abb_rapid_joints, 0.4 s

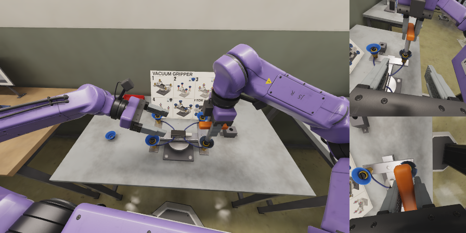R joints 103 34 107 111 58 139 111, 385 -77 275, 0 0 -100, -99 -15 0, 28. L joints 169 74 25 136 -4 -45 131, 365 89 301, 9 -91 -40, -99 -10 0, 74. Torso joints 685. Base. Head 9 48. Camera 129 12 600, 67 11 -74, 16 -99 0
T_ROB_R: MoveAbsJ [103.4,34.0,107.4,111.5,57.5,138.9,110.6], vmax, fine, tool0;
T_ROB_R: g_MoveTo 27.9;
T_ROB_L: MoveAbsJ [169.2,73.9,25.4,136.4,-4.4,-45.0,131.3], vmax, fine, tool0;
T_ROB_L: g_MoveTo 74.0;
Set_torso [684.9];
Set_base [0.0,0.0,0.0];
Set_head [9.0,47.7];

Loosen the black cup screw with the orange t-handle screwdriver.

T_ROB_R: MoveAbsJ [109.5,35.1,101.0,111.7,65.8,131.5,51.1], vmax, fine, tool0;
T_ROB_R: g_MoveTo 0.2;
T_ROB_L: MoveAbsJ [169.3,74.0,25.3,136.4,-4.5,-45.0,131.3], vmax, fine, tool0;
